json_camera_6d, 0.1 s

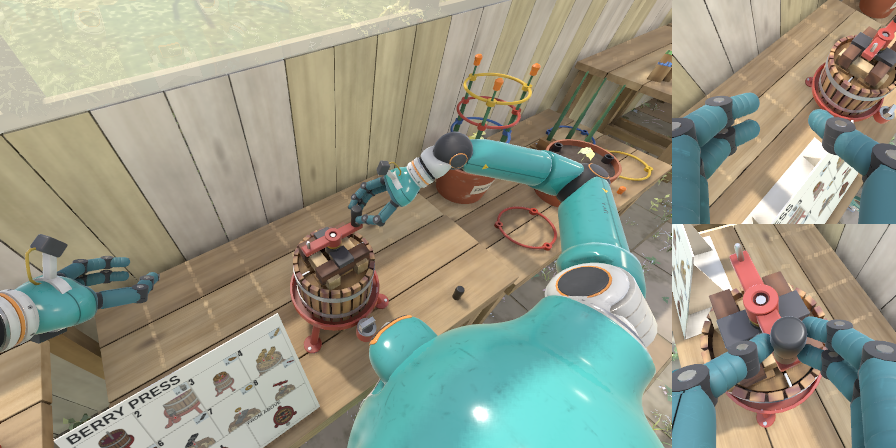R 54 -24 721, -74 50 45, -18 -79 59, 18, tips 0 -16 144, 12 21 147, -12 18 146. L -308 77 484, 23 -14 96, 96 22 -20, 37, tips 0 28 145, 12 -26 146, -12 -26 146. Base. Camera 905, -1 -66 -75
{"right": {"position": [0.054, -0.024, 0.721], "rotation": [-0.651, -0.360, -0.668, -0.176, -0.785, 0.594], "gripper": 0.018, "thumb": [0.000, -0.016, 0.144], "index": [0.012, 0.021, 0.147], "middle": [-0.012, 0.018, 0.146]}, "left": {"position": [-0.308, 0.077, 0.484], "rotation": [0.183, -0.966, -0.184, 0.956, 0.218, -0.195], "gripper": 0.037, "thumb": [0.000, 0.028, 0.145], "index": [0.012, -0.026, 0.146], "middle": [-0.012, -0.026, 0.146]}, "base": [0.000, 0.000, 0.000]}

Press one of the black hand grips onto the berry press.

{"right": {"position": [0.055, -0.023, 0.721], "rotation": [-0.652, -0.362, -0.666, -0.177, -0.782, 0.598], "gripper": 0.021, "thumb": [0.000, -0.018, 0.144], "index": [0.012, 0.023, 0.147], "middle": [-0.012, 0.020, 0.146]}, "left": {"position": [-0.308, 0.078, 0.485], "rotation": [0.183, -0.966, -0.183, 0.956, 0.218, -0.196], "gripper": 0.037, "thumb": [0.000, 0.028, 0.145], "index": [0.012, -0.027, 0.146], "middle": [-0.012, -0.027, 0.146]}, "base": [0.000, 0.000, 0.000]}
